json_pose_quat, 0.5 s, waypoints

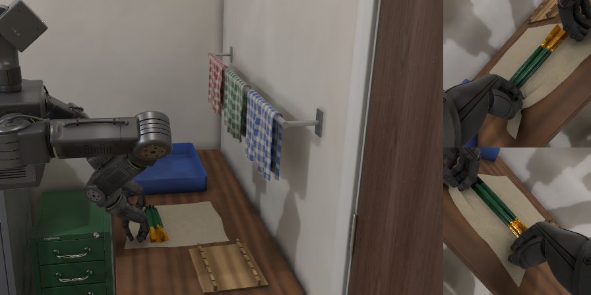R 353 -34 14, 0 0 -100, 100 8 -1, 8, tips 12 29 105, 18 50 106, 3 49 106, -10 49 102, -23 51 92. L 369 144 11, 0 0 -100, -98 21 0, 0, tips 15 -42 99, 21 -48 104, 3 -46 103, -10 -48 102, -24 -49 92. Base. Camera 205 -1436 781, 26 91 -33, 96 -27 2
{"right": {"position": [0.353, -0.034, 0.014], "rotation": [0.001, -0.679, -0.734, 0.003], "gripper": 0.008, "thumb": [0.012, 0.029, 0.105], "index": [0.018, 0.050, 0.106], "middle": [0.003, 0.049, 0.106], "ring": [-0.010, 0.049, 0.102], "little": [-0.023, 0.051, 0.092]}, "left": {"position": [0.369, 0.144, 0.011], "rotation": [0.002, 0.629, -0.777, 0.002], "gripper": 0.000, "thumb": [0.015, -0.042, 0.099], "index": [0.021, -0.048, 0.104], "middle": [0.003, -0.046, 0.103], "ring": [-0.010, -0.048, 0.102], "little": [-0.024, -0.049, 0.092]}, "base": [0.000, 0.000, 0.000]}

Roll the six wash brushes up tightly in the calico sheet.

{"right": {"position": [0.356, -0.033, 0.012], "rotation": [0.000, -0.684, -0.729, 0.000], "gripper": 0.000, "thumb": [0.013, 0.036, 0.104], "index": [0.018, 0.043, 0.105], "middle": [0.003, 0.042, 0.105], "ring": [-0.010, 0.042, 0.102], "little": [-0.023, 0.044, 0.092]}, "left": {"position": [0.372, 0.144, 0.009], "rotation": [0.003, 0.629, -0.777, 0.000], "thumb": [0.018, -0.065, 0.084], "index": [0.017, -0.029, 0.095], "middle": [0.004, -0.039, 0.100], "ring": [-0.010, -0.045, 0.102], "little": [-0.023, -0.047, 0.092]}}
